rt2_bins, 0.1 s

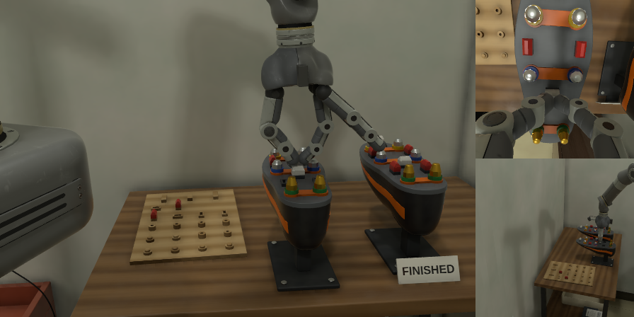R 575 -151 196, 2 -3 -100, 45 -89 4, 0, tips 0 -12 176, 30 125 157, 0 8 178, -30 124 157. Base. Camera -159 -379 427, 86 40 -30, 41 -91 -3

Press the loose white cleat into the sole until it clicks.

0 128 128 125 128 128 128 255 128 124 130 128 128 128 128 134 131 128 128 128 128 128 128
